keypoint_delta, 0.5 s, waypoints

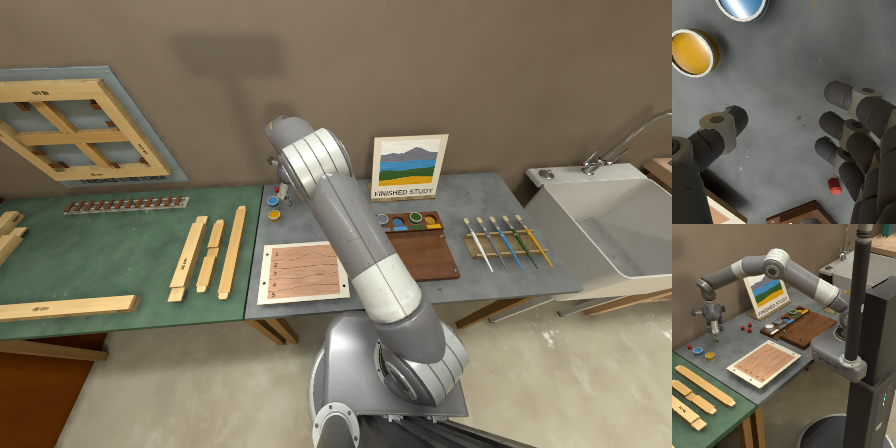R -166 685 642, 1 100 -1, 53 0 85, 67, tips 0 -46 176, 30 44 178, 0 44 178, -30 44 178. Base. Camera 777, 0 81 58, 100 0 0

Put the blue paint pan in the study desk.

R390512517485500505512500497t500499500i500500500m500501500r500500500 B500500500
